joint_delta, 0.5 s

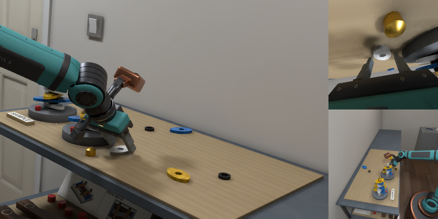R joints 13 -11 123 36 39 -57, 642 -46 30, 59 25 -77, -38 92 0, 58. Base. Camera 61 -1079 417, 55 80 -23, 84 -54 11

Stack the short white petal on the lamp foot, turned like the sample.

R501501506508493491476
